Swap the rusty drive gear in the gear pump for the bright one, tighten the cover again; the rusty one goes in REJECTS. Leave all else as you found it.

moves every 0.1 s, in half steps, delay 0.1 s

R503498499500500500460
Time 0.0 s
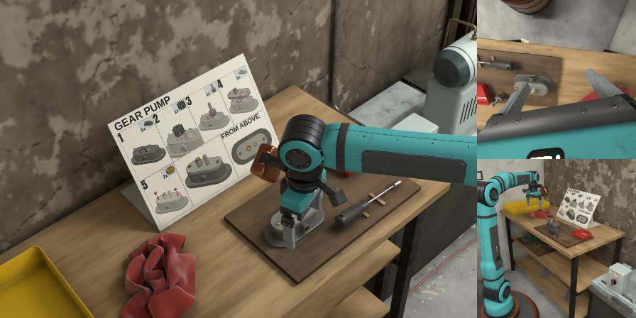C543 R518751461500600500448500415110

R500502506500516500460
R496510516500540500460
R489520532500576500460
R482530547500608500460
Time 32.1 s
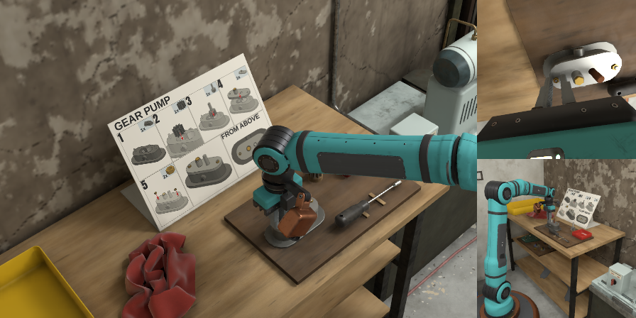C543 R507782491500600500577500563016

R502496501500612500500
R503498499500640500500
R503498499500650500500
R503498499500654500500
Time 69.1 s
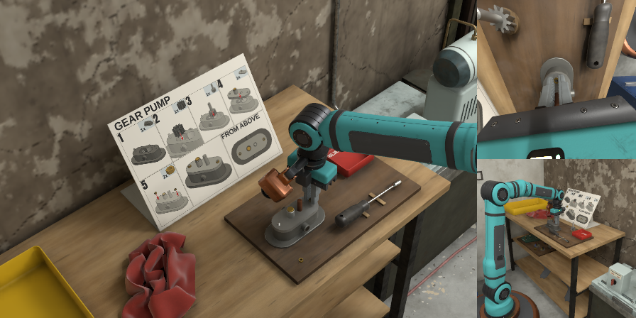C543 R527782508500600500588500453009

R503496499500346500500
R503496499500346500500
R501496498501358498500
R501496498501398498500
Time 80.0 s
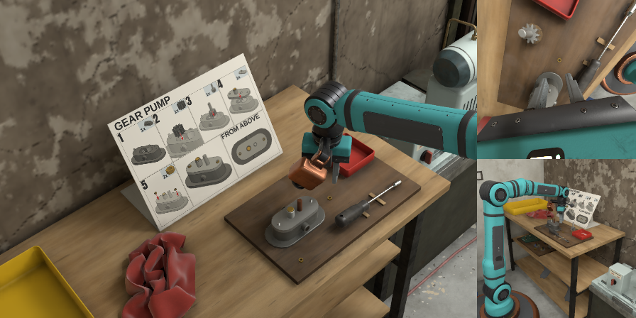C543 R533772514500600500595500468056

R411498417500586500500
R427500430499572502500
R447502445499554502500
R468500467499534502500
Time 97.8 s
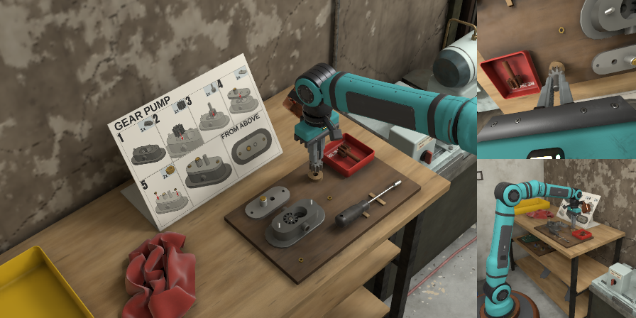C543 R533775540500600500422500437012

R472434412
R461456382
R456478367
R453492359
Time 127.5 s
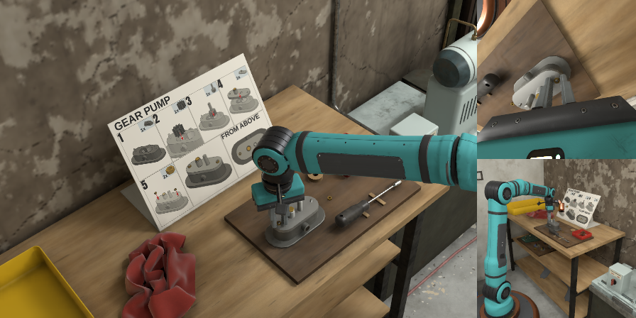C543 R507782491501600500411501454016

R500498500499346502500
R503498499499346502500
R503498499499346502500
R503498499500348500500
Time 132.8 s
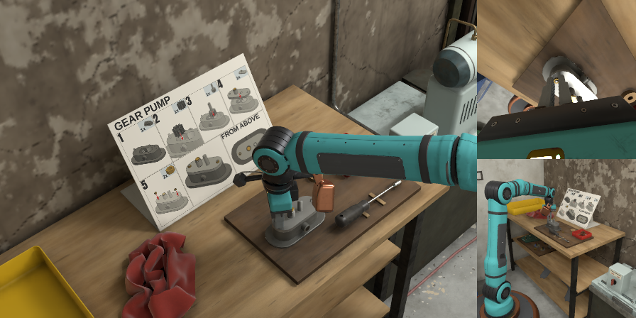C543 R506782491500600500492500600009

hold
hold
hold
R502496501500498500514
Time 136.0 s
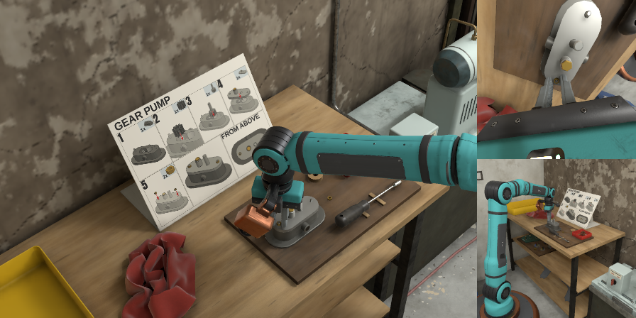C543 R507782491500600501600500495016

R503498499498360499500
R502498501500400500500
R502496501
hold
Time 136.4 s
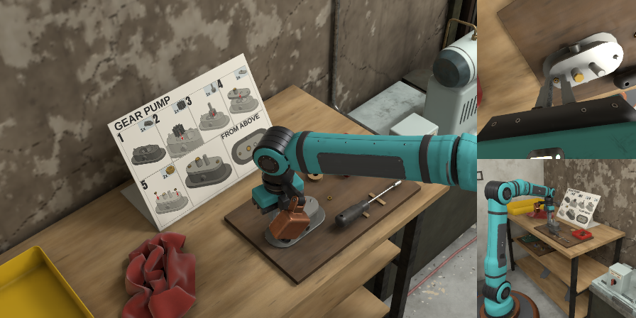C543 R507782491500600500584500554016

hold
hold
R503498499500500500484
hold
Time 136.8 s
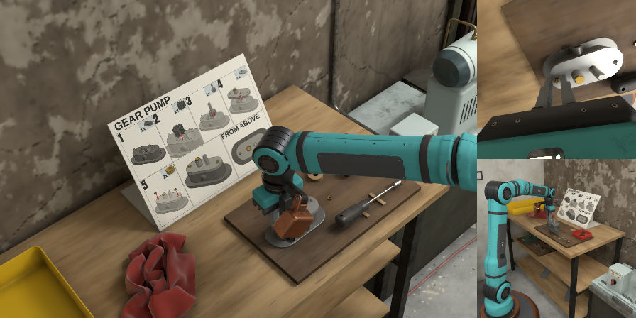C543 R507782491500600500583500556014

hold
hold
R503498499500502500500
R503498499500534500500
R503498499500578500500
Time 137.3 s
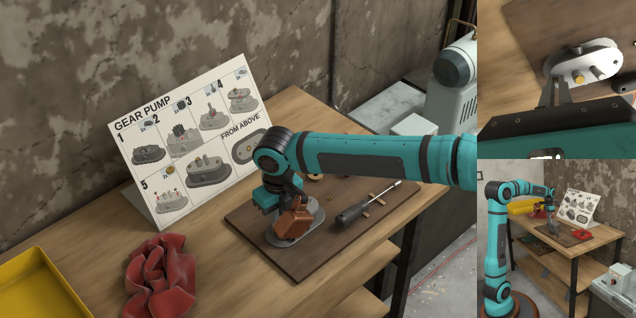C543 R506782491500600500584500554009

R503498499500620500500
R503498499500644500500
R503498499500652500500
R503498499500654500500
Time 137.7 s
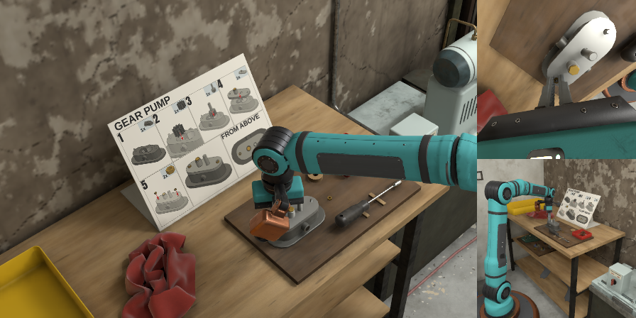C543 R507782491500600500599500488009

R502498501500652500500
R502498501499652502500
R502498501502654501500
R500498500502654501500
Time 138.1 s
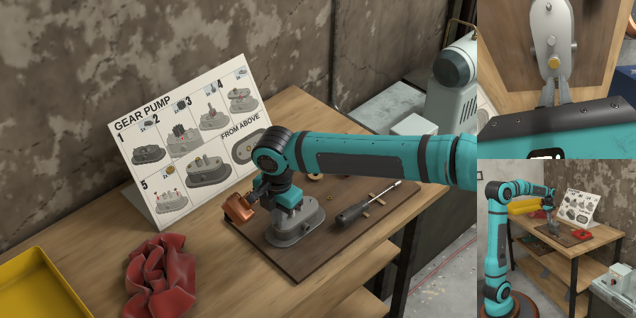C543 R507782491500600499559499419009

R500498500502654501500
R500498500502654501500
R500498500502654501500
R502498501502654501500
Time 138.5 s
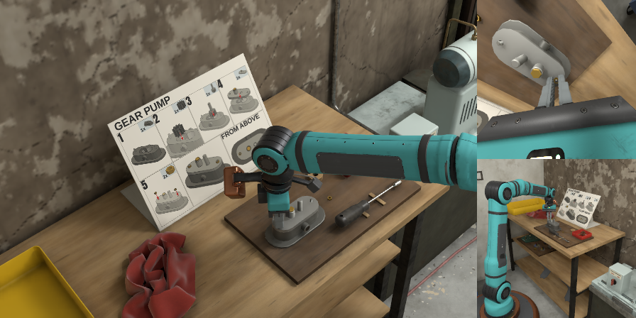C543 R507782491500600499479500402009

R502498501502654501500
R502498501502654501500
R502498501503654499500
R502498501501652498500
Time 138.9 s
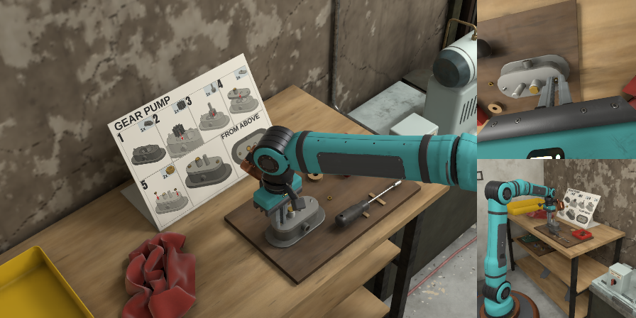C543 R507782491500600500414500450009

R502498501501652498500
R502498501500654500500
R502498501500654500500
R502498501501654498500
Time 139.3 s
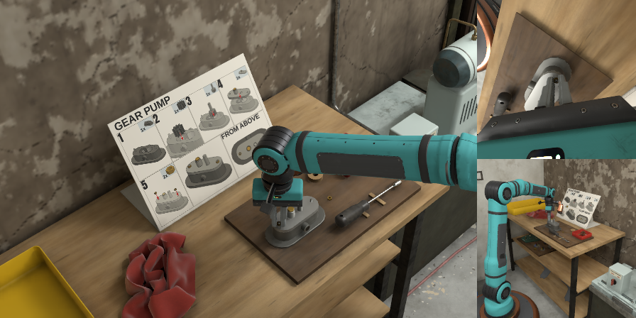C543 R506782491500600500404500530009

R502498501501654498500
R502498501501654498500
R502498501500654500500
R502498501500628500500
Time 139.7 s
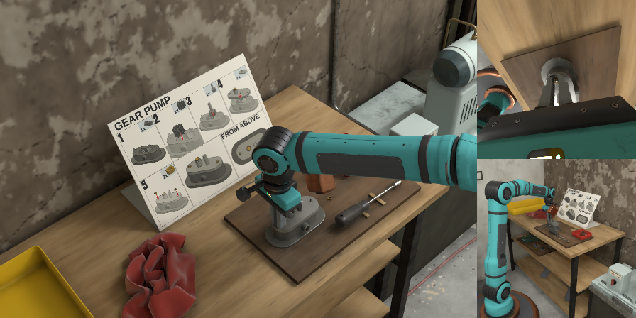C543 R506782491500600500458500591009

R502498501500584500500
hold
hold
hold
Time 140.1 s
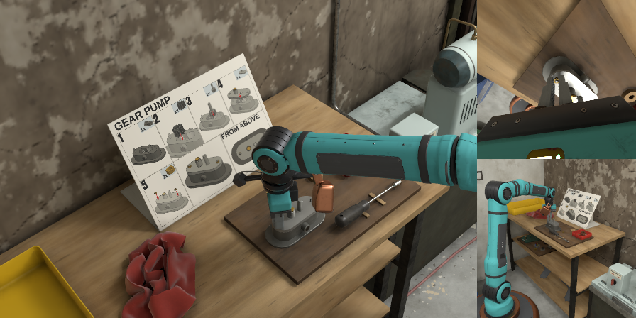C543 R506782491500600500493500600009

hold
R502498501500500500514
R502498501500500500507
hold
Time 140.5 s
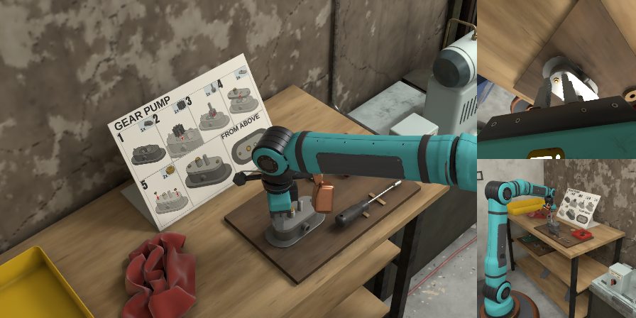C543 R506782491500600500493500600016

hold
R503498499500492500500
R503498499500454500500
R503498499500408500500
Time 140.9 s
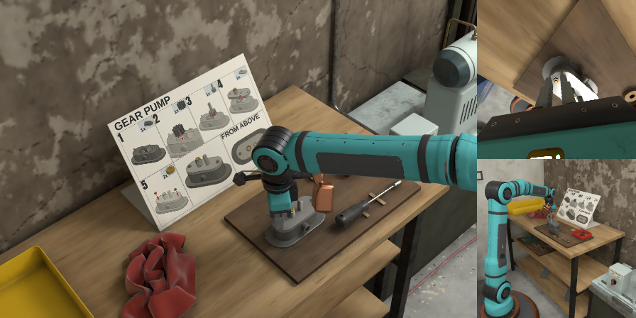C543 R507782491500600500488500599016

R503498499500370500500
R501498498500352500500
R501498498499346502500
R501496498499346502500
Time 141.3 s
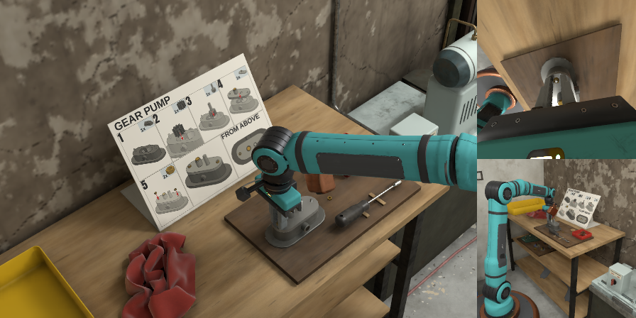C543 R506783491501600500425501566016

R502496501499346502500
R502496501502346501500
R502498501502344501500
R503498499500344500500
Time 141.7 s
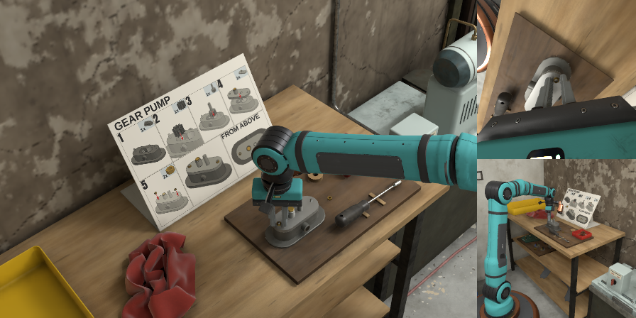C543 R506782491500600500401500489016

R503498499500344500500
R503498499499346502500
R503498499499346502500
R503498499499346502500
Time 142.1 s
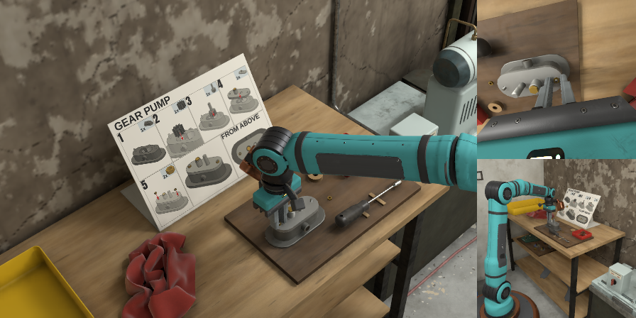C543 R507782491500600500442500419016

R502496501500346500500
R500496500500344500500
R500496500500344500500
R503498499498344499500
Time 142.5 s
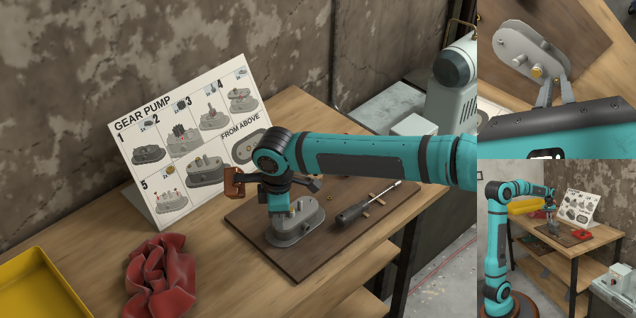C543 R506782491500600501522500402016

R503498499498346499500
R503498499498354499500
R502498501499392502500
hold
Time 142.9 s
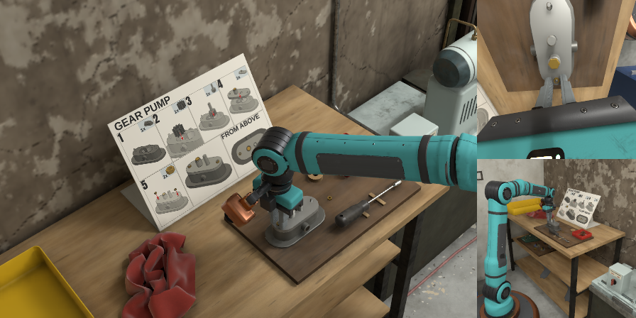C543 R506782491500600500584500447016

R502498501500476500500
hold
hold
R501498498500500500500
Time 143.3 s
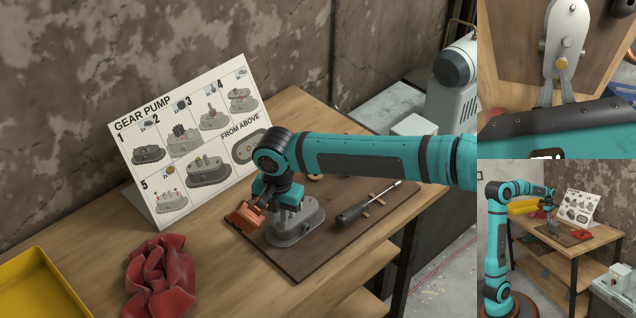C543 R506783491500600500590500456016

hold
R503496499500500500484
hold
hold
hold
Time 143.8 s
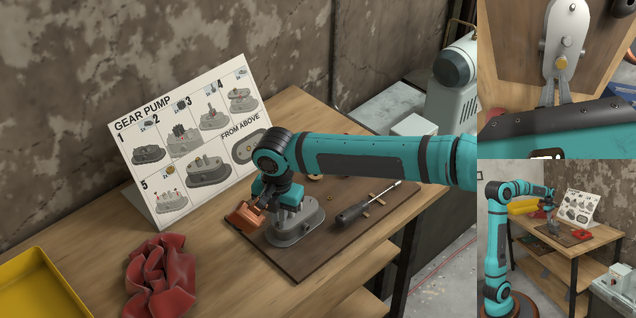C543 R506782491500600500590500456009

R502496501500524500500
R502496501500568500500
R502496501500612500500
R502496501500640500500
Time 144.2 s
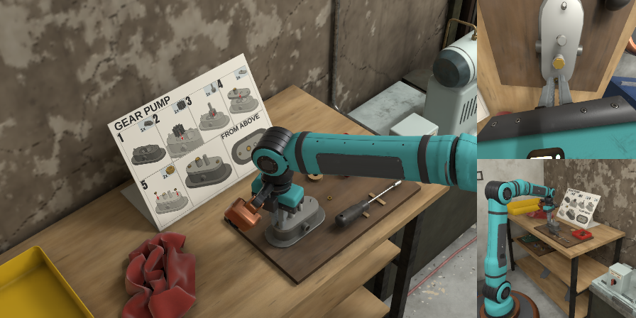C543 R506783491501600500575499434009

R502496501502650501500
R502496501502654501500
R502496501502654501500
R502496501502654501500
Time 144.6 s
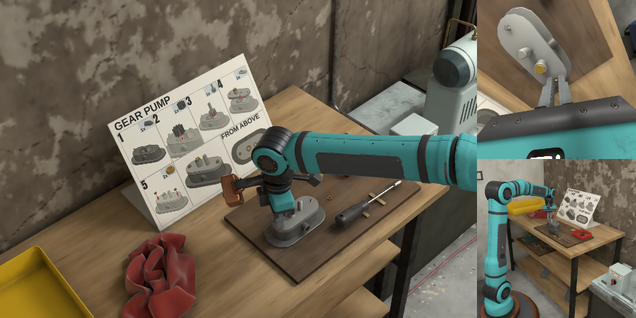C543 R506783491500600499503499400009

R502496501502654501500
R502496501502654501500
R502496501501654498500
R502496501501654498500
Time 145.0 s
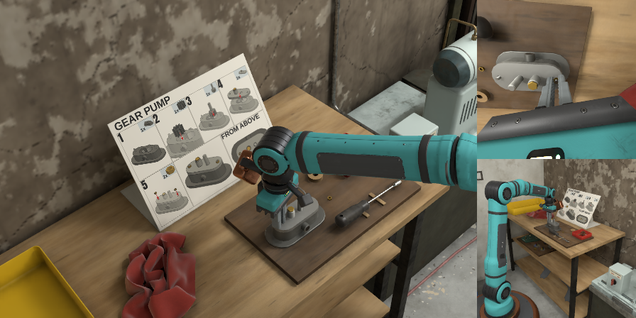C543 R506783491500600500428500431009

R502496501501654498500
R502496501503654499500
R502496501503654499500
R502496501500654500500
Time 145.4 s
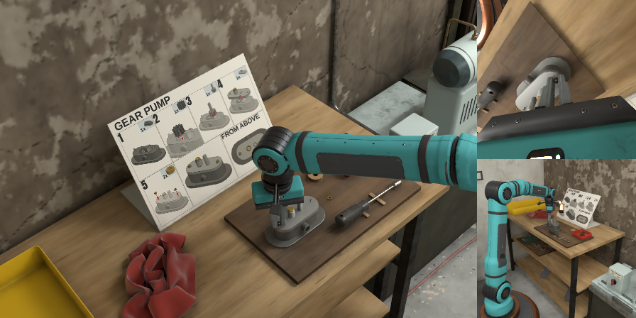C543 R506783491500600500400500507009

R502496501500654500500
R502496501500656500500
R502496501500656500500
R502496501500654500500
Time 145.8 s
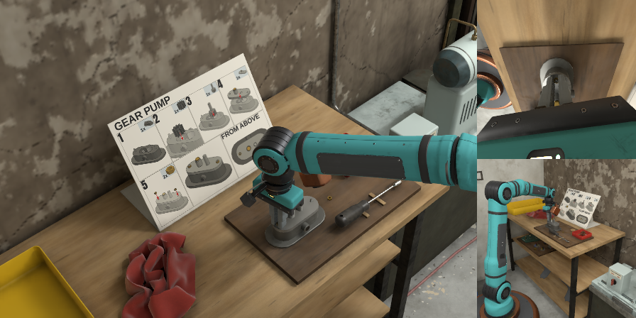C543 R506783491500600500438500579009

R502496501500628500500
R500496500500584500500
R500496500500542500500
hold
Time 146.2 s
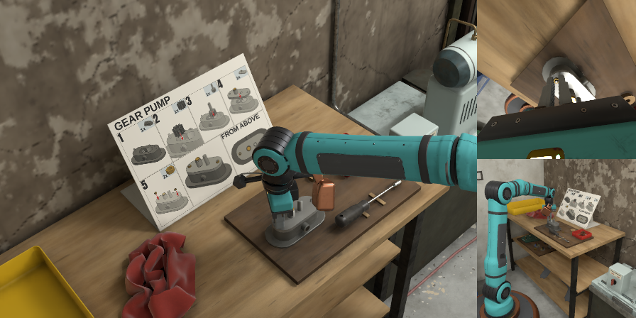C543 R507783491500600500490500599009

hold
hold
R503498499
hold
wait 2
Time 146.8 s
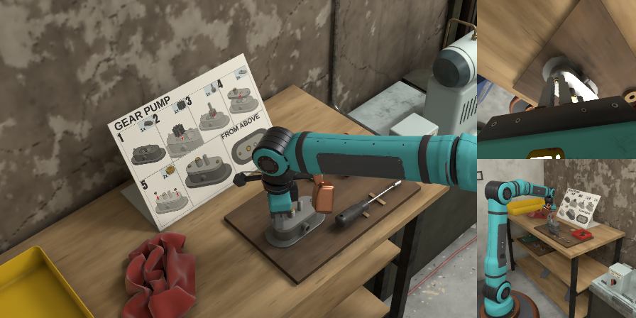C543 R506783491500600500492500600009

R503498499500500500515
R503498499500500500511
hold
hold
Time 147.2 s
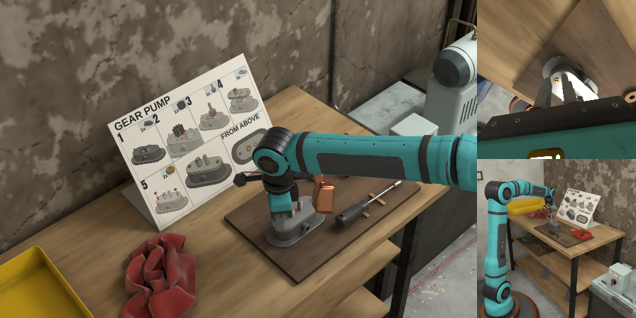C543 R507783491500600500492500600020

R500496500
R500478500
R502454501500498500500
R516432513500482500500
R537424531500458500500
R564440555500428500500
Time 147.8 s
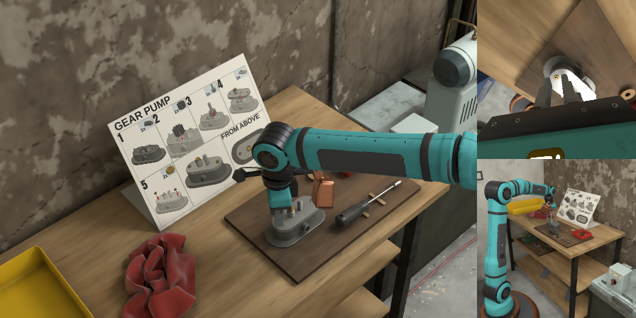C543 R507776491500600500488500599020

R584466573500402500500
R599488585500386500500
R605498590500378500500
R609506592500376500500
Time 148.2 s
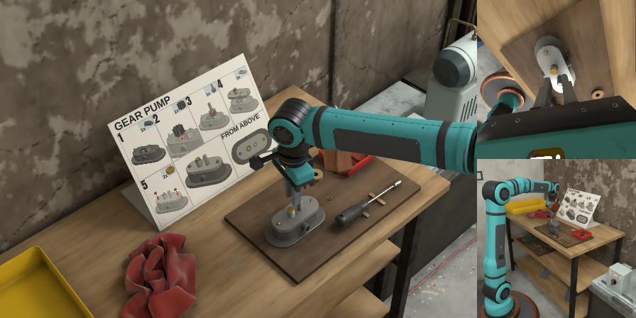C543 R520771502500600499441500581020

R608514593503374499500
R601532586503386499500
R577562565503412499500
R552586541502442501500
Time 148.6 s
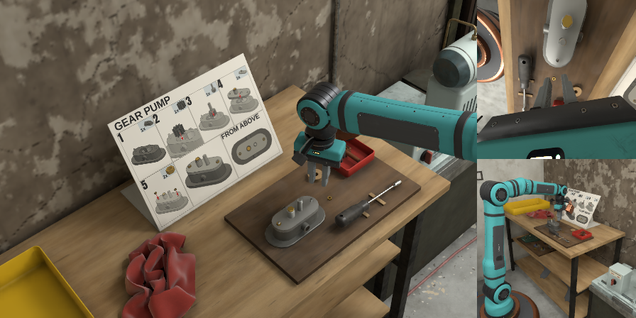C543 R536773516500600499404500528020

R526590520
R512572507
R504542502
R503518499
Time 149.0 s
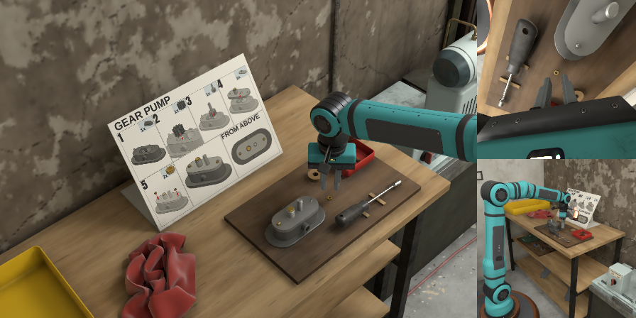C543 R540786520500600500400500510020

R503504499501500498500
hold
hold
R501514498
